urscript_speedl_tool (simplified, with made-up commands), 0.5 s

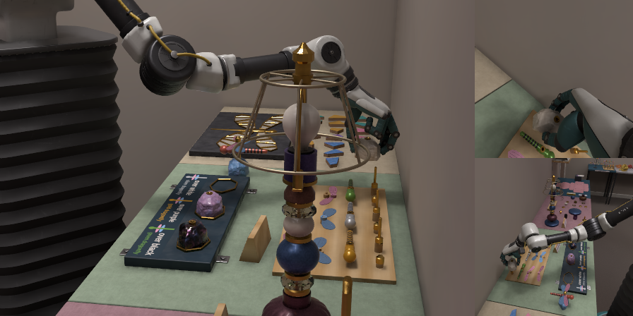R 275 415 1373, 0 100 0, 100 0 -5, 42, tips 15 18 124, 24 72 125, 6 77 125, -10 43 56, -22 42 51. Base. Camera 526, 0 30 95, 100 0 0

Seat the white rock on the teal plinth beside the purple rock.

speedl(in_tool([-0.001, -0.094, -0.003, 0.00, 0.00, 0.14]), a=5)
rq_move(184)
set_thumb([0.000, 0.000, 0.000])
set_index([0.000, 0.000, 0.000])
set_middle([0.000, 0.000, 0.000])
set_ring([0.000, 0.000, 0.000])
set_little([0.000, 0.000, 0.000])
set_base([0.000, 0.000, 0.000])
